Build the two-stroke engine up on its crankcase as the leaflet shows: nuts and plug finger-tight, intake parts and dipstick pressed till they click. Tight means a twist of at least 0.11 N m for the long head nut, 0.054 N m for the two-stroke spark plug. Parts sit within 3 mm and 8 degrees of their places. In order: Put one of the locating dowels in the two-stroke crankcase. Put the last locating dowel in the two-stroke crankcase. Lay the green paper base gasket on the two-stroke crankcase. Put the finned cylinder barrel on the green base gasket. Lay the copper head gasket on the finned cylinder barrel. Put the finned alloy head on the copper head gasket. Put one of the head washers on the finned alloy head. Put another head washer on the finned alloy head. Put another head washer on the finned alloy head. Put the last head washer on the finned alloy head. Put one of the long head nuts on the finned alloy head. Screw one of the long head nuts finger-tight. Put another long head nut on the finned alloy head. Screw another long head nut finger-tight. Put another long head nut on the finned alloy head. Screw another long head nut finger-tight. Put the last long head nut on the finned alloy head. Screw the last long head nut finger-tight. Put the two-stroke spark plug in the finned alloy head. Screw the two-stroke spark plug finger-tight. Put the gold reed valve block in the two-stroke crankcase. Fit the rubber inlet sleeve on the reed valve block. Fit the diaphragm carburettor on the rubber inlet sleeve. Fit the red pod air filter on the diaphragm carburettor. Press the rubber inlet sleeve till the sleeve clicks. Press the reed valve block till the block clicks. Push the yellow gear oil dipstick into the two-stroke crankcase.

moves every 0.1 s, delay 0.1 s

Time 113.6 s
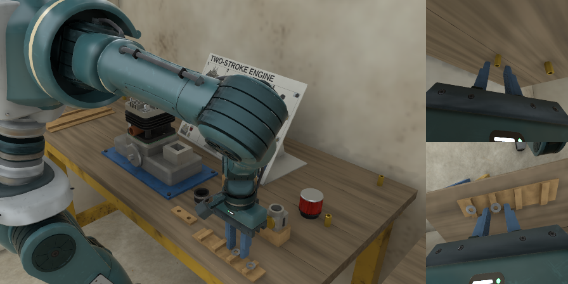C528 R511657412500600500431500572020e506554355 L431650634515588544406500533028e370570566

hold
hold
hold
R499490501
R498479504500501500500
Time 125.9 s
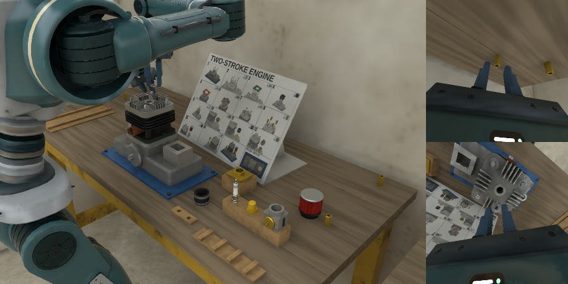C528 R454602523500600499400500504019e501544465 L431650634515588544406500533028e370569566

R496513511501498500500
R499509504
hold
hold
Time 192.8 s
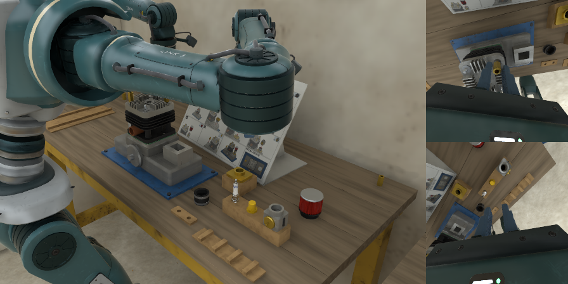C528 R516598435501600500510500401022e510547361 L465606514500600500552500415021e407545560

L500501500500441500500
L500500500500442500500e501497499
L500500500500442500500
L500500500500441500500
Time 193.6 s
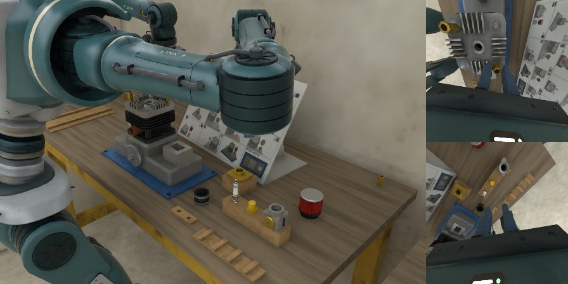C528 R516598435501600500510500401022e510547361 L465607514500600500575501566021e407545560

L500500500500442500500
L500500500500442500500
L500500500500440500500
L500499500500441500500
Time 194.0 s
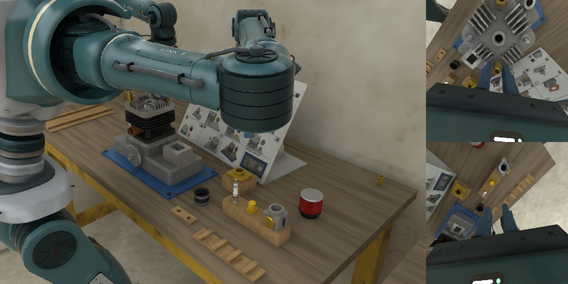C528 R516598435501600500510500401022e510547361 L465607514500600499498501600021e406544560

L500500500500441500500
L500500500500441500500e499495500
L500500500500440500500
L500500500500441501500
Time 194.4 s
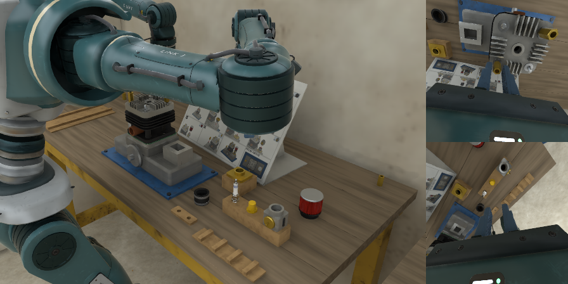C528 R516598435501600500510500401022e510548361 L465607514501600499422501562021e406542560

L500500500500448500500
L500500500500459500500
L500500500500474500479
L500500500500489500500
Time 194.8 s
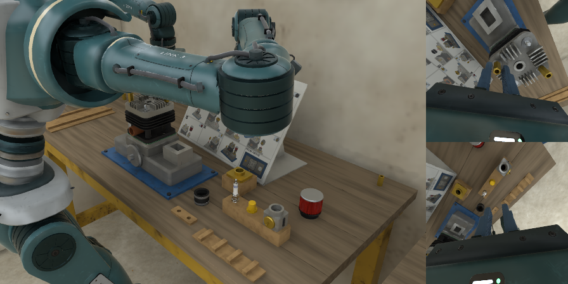C528 R516598435501600500510500401022e510548361 L465607514501600500400501506019e406542560

L500500500
hold
L500500500500507500500
L500500500500518500500
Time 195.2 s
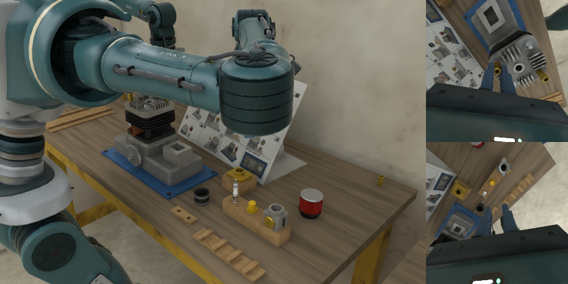C528 R516598435501600500510500401022e510548361 L465607514500600500401501511013e406542560

L500500500500533500500
L500500500500547500500
L500500500500556500500
L500500500500559500500e500498500
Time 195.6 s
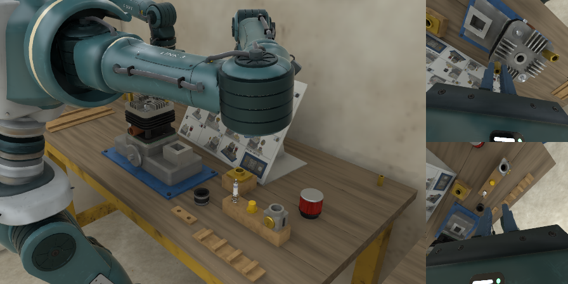C528 R516598435501600500510500401022e510548361 L465607514500600499424500565013e406543560

L500500500500559500500
L500500500500559500500
L500500500500559500500
L500500500500559500500
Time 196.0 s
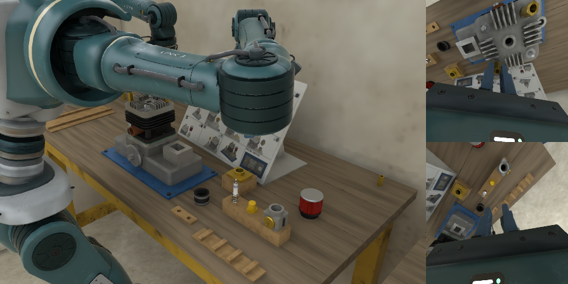C528 R516598435501600500510500401022e510548361 L465607514500600499501501600013e406543560

L500500500500559500500
L500500500499559500500
L500500500499559500500e500499500
L500500500500558500500
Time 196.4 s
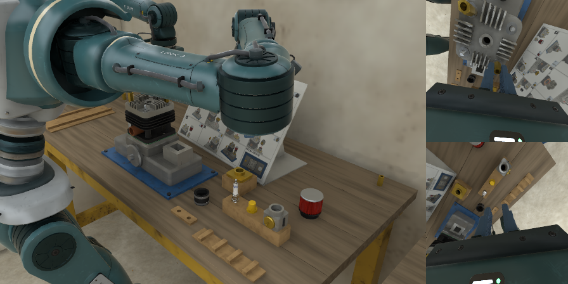C528 R516598435501600500510500401022e510547361 L465607514499600500578501563013e407544560

L500500500500558500500
L500500500499559500500
L500500500499559500500
L500500500500559500500
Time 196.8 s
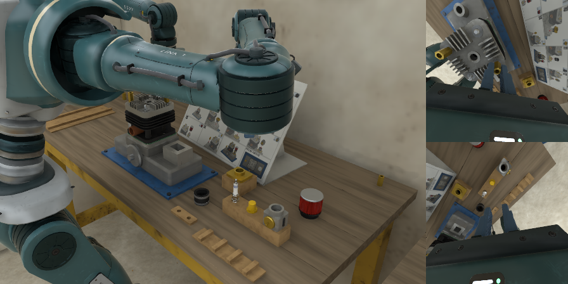C528 R516598435501600500510500401022e510547361 L465607514499600500596501471013e407545560

L500500500500560500500e500498500
L500500500499558500500
L500500500499558500500
L500500500500559500500
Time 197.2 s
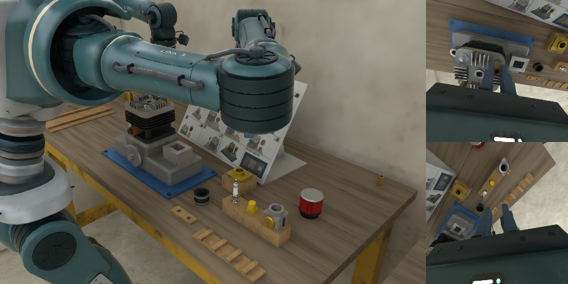C528 R516598435501600500510500401022e510547361 L465607514500600500539500408013e407545560

L501500500500559500500
L501500500500559500500
L501500500500552499500e498498501
L501500500500540500500
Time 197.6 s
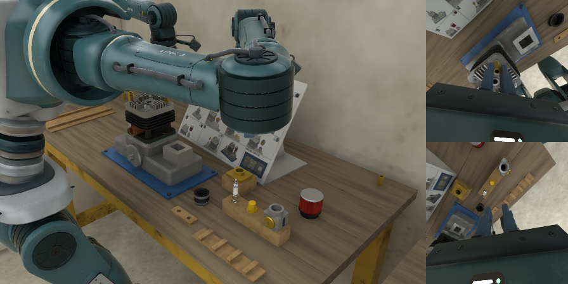C528 R515598435501600500510500401022e510548361 L465607514500600500468500405013e407545560

L501500500500526500500
hold
hold
hold
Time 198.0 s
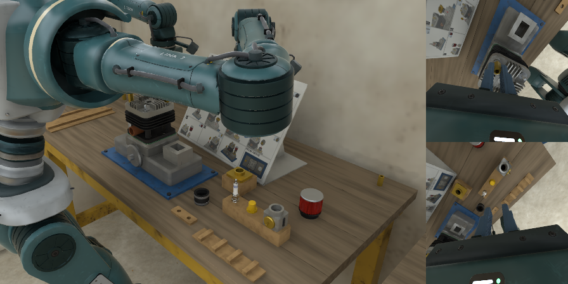C528 R516598435501600500510500401022e510548361 L465607514500600500447500415013e407545560

L501500500500500499515
L501500500500500499508
hold
hold
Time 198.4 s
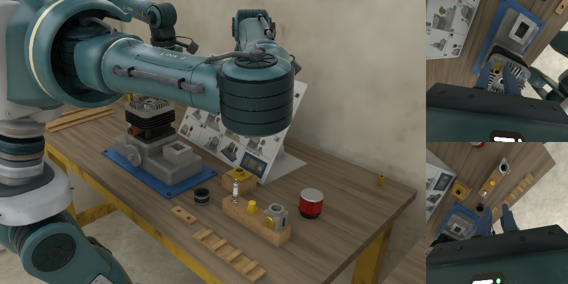C528 R516598435501600500510500401022e510548361 L465607514500600500447500415021e407545560

L499500500500493500500
L499500500500482500500
L500500500500467500500
L500500500500453501500
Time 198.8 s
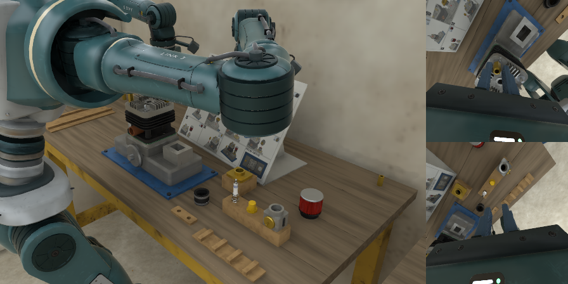C528 R516598435501600500510500401022e510548361 L465607514500600500471500404021e406545560

L500500500499445501500
L500500500500442500500
L500500500500442500500
L500500500500441500500e500496500
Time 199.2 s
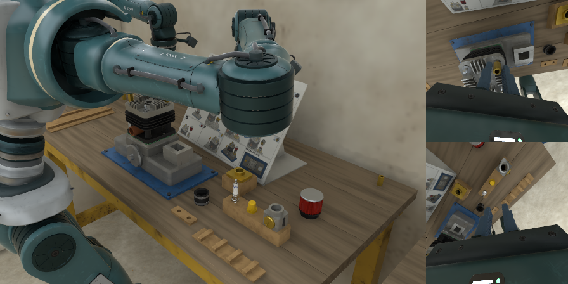C528 R516598435501600500510500401022e510548361 L465607514500600500552500414021e407545560

L500500500500441500500
L500500500500441500500
L500501500500441500500
L500500500500441500500
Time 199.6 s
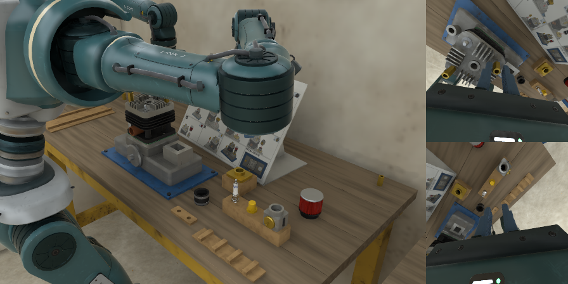C528 R516598435501600500510500401022e510548361 L465607514500600500600500496021e407545560

L500500500500441500500
L500500500500442500500
L500500500500441500500e501496499
L500500500500440500500
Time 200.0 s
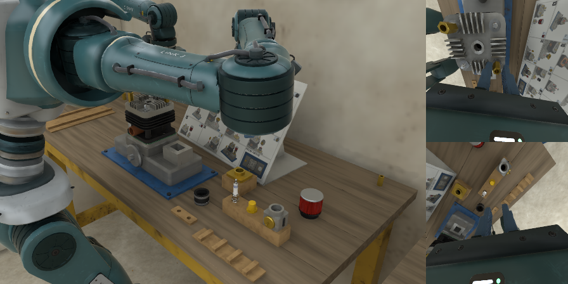C528 R516598435501600500510500401022e510547361 L465607514500600499575501566021e406544560

L500499500500441500500
L500500500500441500500
L500500500500442500500
L500500500500442500500
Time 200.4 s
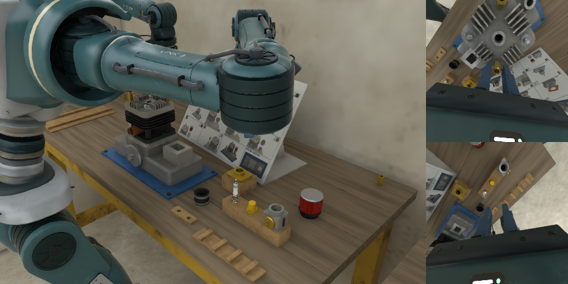C528 R516598435501600500510500401022e510547361 L465607514500600499498501600021e406544560

L500500500500441501500
L500500500500441501500e500496500
L500500500500442500500
L500500500500442500500
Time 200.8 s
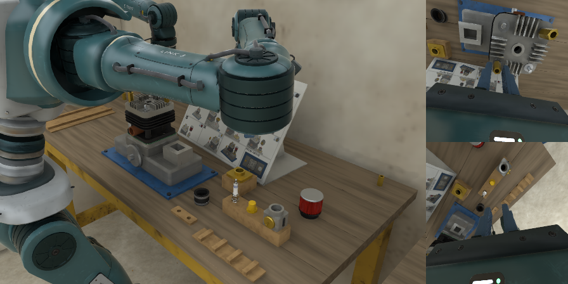C528 R516598435501600500510500401022e510547361 L465607514500600499422501562021e406543560

L500500500500448500500
L500500500500459500500
L500500500500474500479
hold
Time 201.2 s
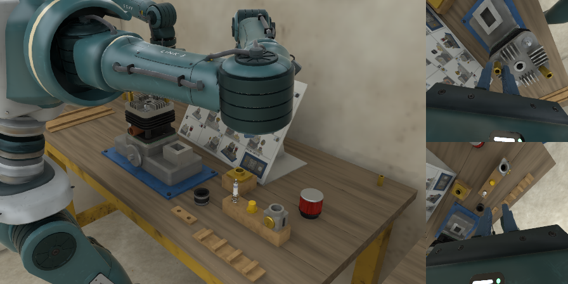C528 R516598435501600500510500401022e510547361 L465607514500600499400500504014e406543560

hold
L500500500500500500500
L500500500500506500500
L500500500500518500500
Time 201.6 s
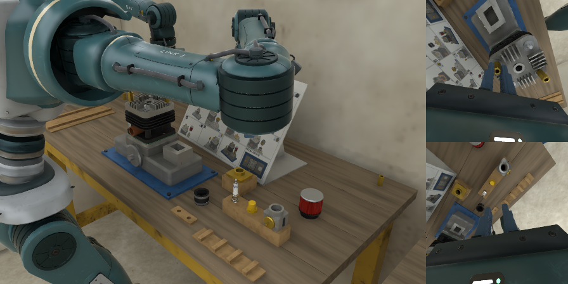C528 R516598435501600500510500401022e510547361 L465607514500600499400500507013e406543560

L500500500500533500500
L500500500500548500500e500499500
L500500500500556500500
L500500500500558500500
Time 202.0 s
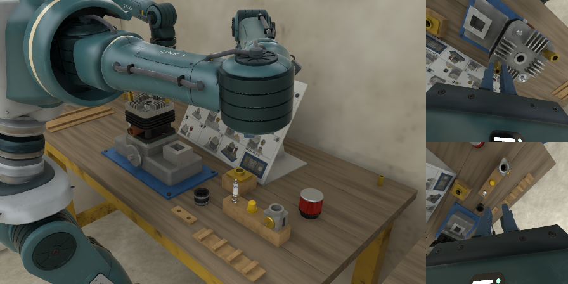C528 R516598435501600500510500401022e510547361 L465607514500600499425500566013e406543560

L500500500500558500500
L500500500500559499500
L500500500500558499500
L500500500500558500500e500498500
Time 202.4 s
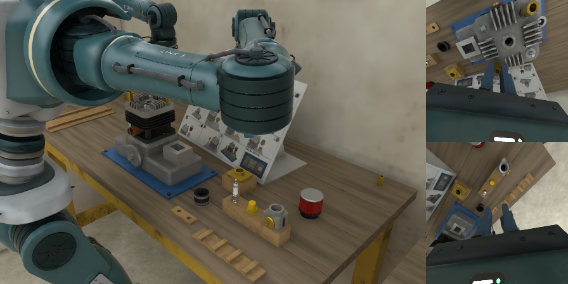C528 R516598435501600500510500401022e510547361 L465607514500600499501501600013e406544560

L500500500500560500500
L500500500499559500500
L500500500499559500500
L500500500499559500500
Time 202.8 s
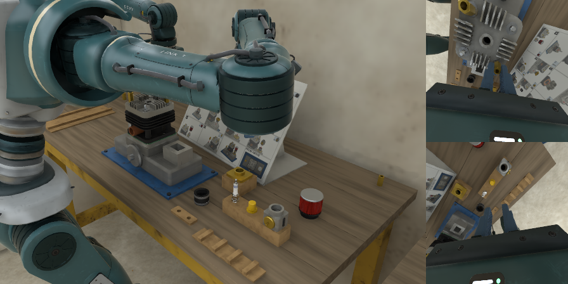C528 R516598435501600500510500401022e510547361 L465607514499600500578501563013e407544560

L500500500500558500500e500498500
L500500500500558500500
L500500500499558500500
L500500501499559500500
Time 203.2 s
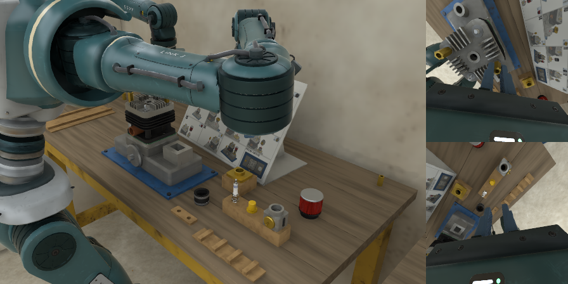C528 R516598435501600500510500401022e510547361 L465607514499600500598501482013e407545560

L500500501500559500500
L500500500500559500500
L501500500500559500500e499498501
L501500500500559500500
